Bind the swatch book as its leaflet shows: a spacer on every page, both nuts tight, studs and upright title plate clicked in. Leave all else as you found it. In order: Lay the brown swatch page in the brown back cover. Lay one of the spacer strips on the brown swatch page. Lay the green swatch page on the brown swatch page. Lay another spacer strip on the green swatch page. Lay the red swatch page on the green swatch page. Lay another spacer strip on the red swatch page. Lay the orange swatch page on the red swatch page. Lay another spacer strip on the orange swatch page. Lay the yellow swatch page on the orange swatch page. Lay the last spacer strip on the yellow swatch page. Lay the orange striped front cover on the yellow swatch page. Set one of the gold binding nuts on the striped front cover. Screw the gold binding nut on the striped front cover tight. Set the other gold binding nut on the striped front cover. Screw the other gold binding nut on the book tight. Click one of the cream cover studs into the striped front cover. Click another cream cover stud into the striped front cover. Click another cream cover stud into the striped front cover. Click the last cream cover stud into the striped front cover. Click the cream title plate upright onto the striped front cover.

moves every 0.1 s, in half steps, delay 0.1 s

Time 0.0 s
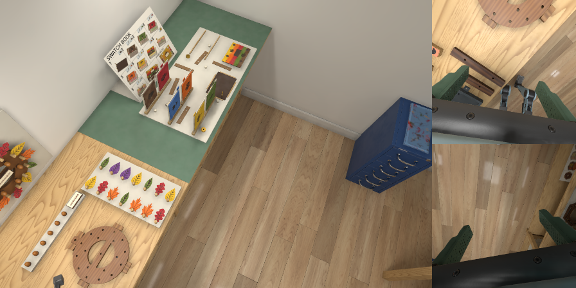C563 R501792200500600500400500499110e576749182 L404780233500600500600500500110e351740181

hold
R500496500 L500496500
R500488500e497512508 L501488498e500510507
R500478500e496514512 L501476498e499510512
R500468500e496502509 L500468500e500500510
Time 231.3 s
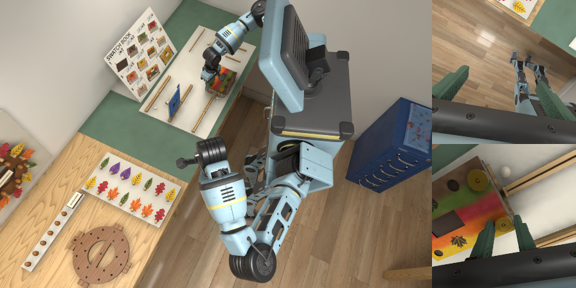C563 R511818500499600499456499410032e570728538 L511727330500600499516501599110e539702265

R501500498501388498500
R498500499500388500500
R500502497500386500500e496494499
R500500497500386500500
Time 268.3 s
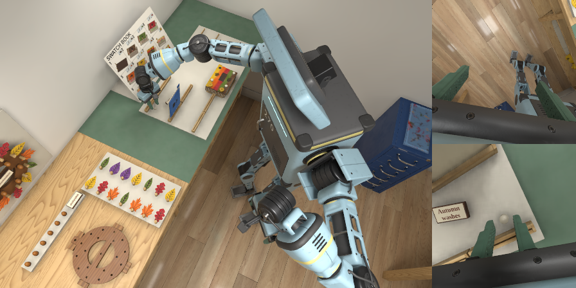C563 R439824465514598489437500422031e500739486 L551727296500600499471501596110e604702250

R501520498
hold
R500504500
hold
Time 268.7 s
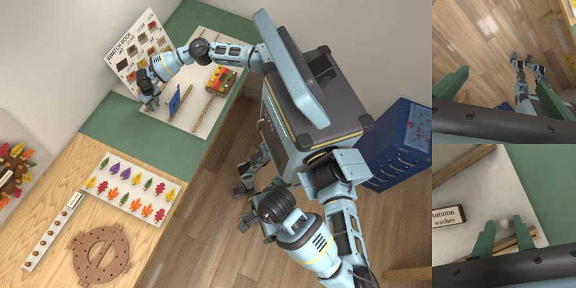C563 R439827465514598489437500422031e500740485 L551727296500600499471501596110e604702250

R500500500
R500498500500500500470
hold
hold
hold
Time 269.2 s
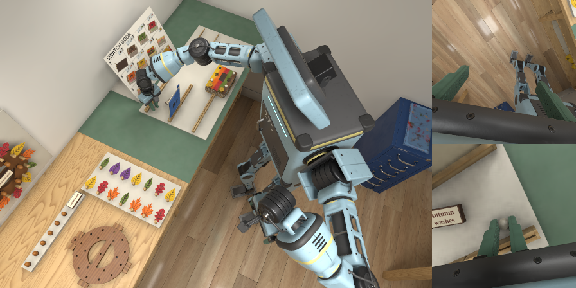C563 R439827465514598489437500422016e500740485 L551727296500600499471501596110e604702250

hold
hold
R499474502e499478514
R500446507e503460530
R505432534e514454548
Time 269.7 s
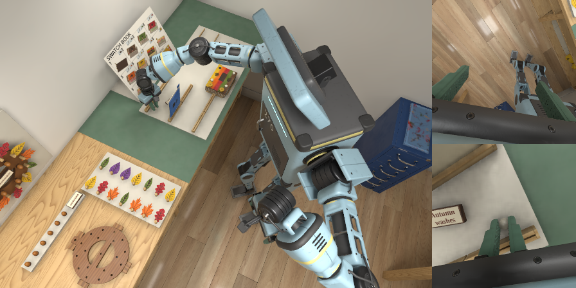C563 R439825465513599489437500422015e500739486 L551727296500600499471501596110e604703250

R516436562e524460561
R532456590498500499500e539468575
R544476601
R555488607
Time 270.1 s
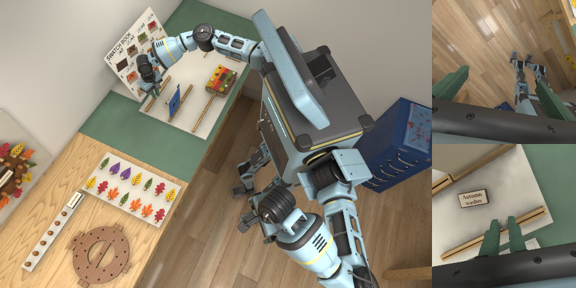C563 R443812480513599489437500422015e508729503 L551727296500600499471501596110e604703250

R563490603500502500500
R573492593500504500500
R584494584500506500500
R597498571501508498500
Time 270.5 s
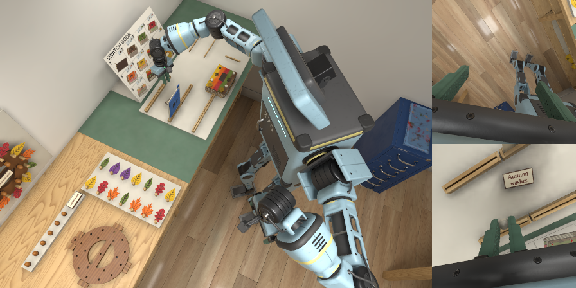C563 R455810498513599489436499423015e519727515 L551727296500600499471501596110e604703250

R605500560501512498500
R607500554498512499500
R607500554498512499500
R606500552500512500500
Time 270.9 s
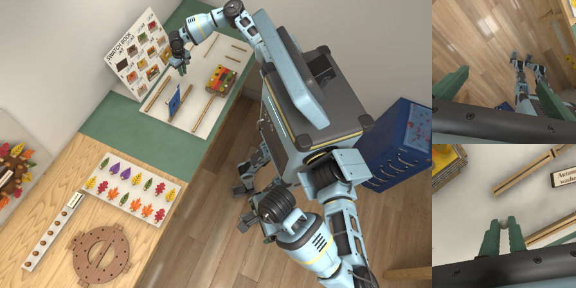C563 R477810512512599488430500428015e540722529 L551727296500600499471501596110e604703250

R606502552500512500500e601480529
R606502552500510500500
R604502551498510499500
R603500553500512497500
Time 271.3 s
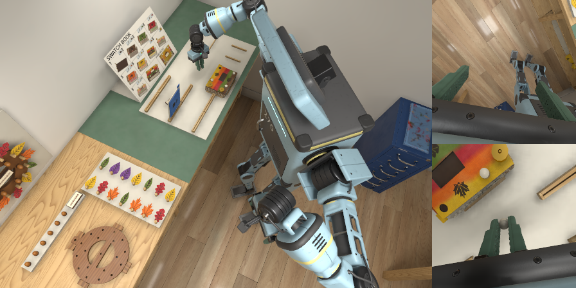C563 R500811524511599487424499434015e561718535 L551727296500600499471501596110e604703250

R597502548500510500500e583482503
R573510535500508500500e560492500
R546518522
R522514511
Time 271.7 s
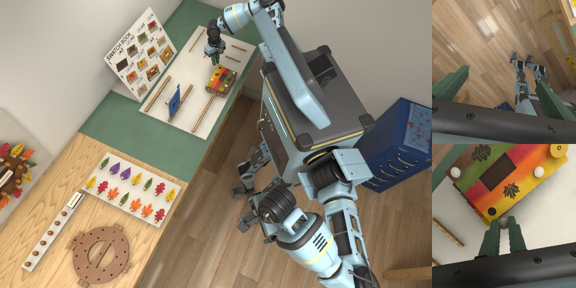C563 R520812534510599486420499440015e578714536 L551727296500600499471501596110e604702250

R505504504
hold
hold
R507506490500502500500
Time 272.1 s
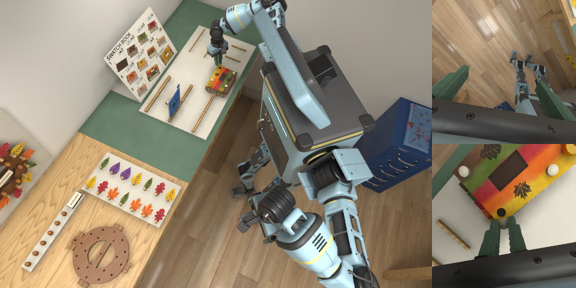C563 R523813535510598486419500441015e579713536 L551727296500600499471501596110e604702250

R515514484
R514516485
R508514493
R503512500
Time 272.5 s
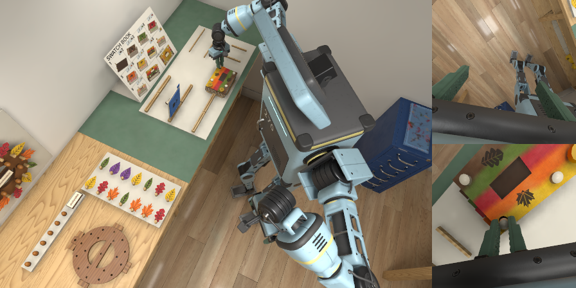C563 R525816532510598486419500442015e580713536 L551727296500600499471501596110e604702250

R500510503
R499508502
R498508499
R500508497
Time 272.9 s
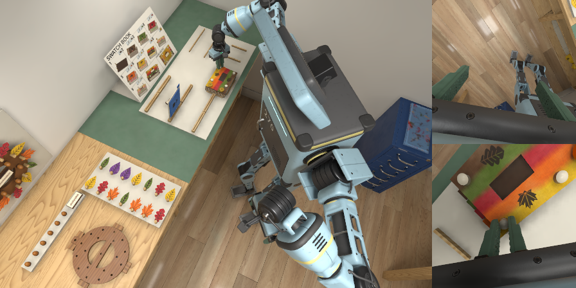C563 R525818533510598486419500442015e578714536 L551727296500600499471501596110e604702250

R501508498
hold
hold
hold
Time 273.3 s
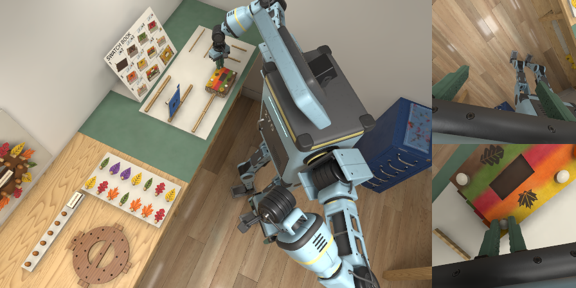C563 R525818533510599486419500442015e578714536 L551727296500600499471501596110e604702250

R501504498
R501500498
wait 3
R498500499500500500510
hold
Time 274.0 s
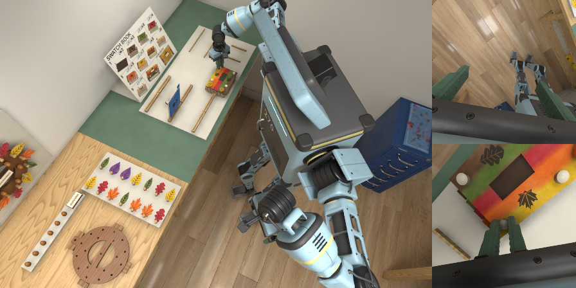C563 R525818533510599486419500442015e578714536 L551727296500600499471501596110e604702250

R500500500
hold
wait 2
R500496500
R500494500
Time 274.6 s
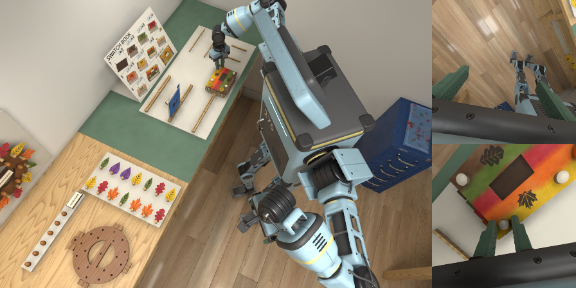C563 R525819533510599486419500442025e578714536 L551727296500600499471501596110e604702250

hold
R500498500
hold
hold
R500500500500500500475
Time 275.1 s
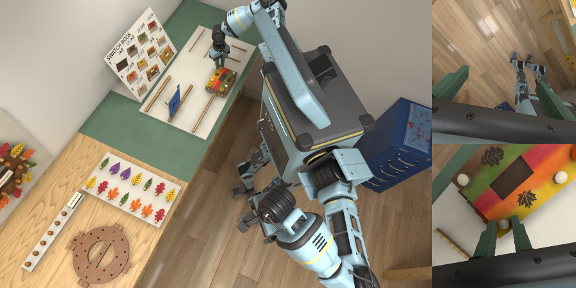C563 R525818533510599486419500442025e579713536 L551727296500600499471501596110e604702250

hold
hold
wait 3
R500496500
R500494500
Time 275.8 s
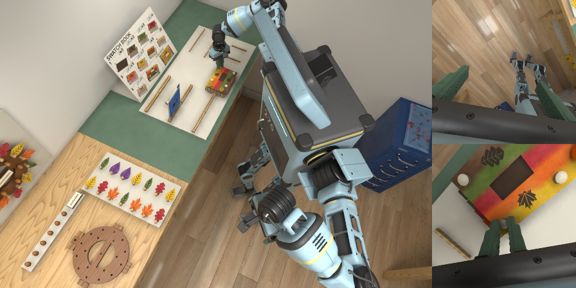C563 R525818533510599486419500441015e579713536 L551727296500600499471501596110e604702250

hold
hold
R500500500
R500504500
